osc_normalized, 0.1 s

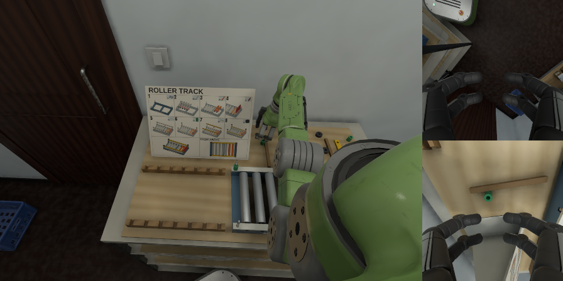R 519 -471 972, 12 19 -97, -81 58 1, 31, tips 18 -24 130, 18 23 131, -18 24 131, -18 -24 130. L 380 504 1030, 0 0 -100, -23 97 0, 32, tips 19 24 131, 18 -23 131, -18 -24 131, -18 24 130. Base. Head -26 52. Camera 97 -31 1649, 55 -27 -79, -44 -90 0

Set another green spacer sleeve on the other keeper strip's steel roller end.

[0.010, -0.005, -0.059, 0.014, -0.005, 0.041, 0.51, 0.000, 0.000, 0.000, 0.000, 0.000, 0.000, 0.000, 0.000, 0.000, 0.000, 0.000, 0.000, 0.002, 0.000, 0.000, 0.000, 0.000, 0.000, 0.49, 0.000, 0.000, 0.000, 0.000, 0.000, 0.000, 0.000, 0.000, 0.000, 0.000, 0.000, 0.000, 0.000, 0.000, 0.000, 0.000, 0.000]
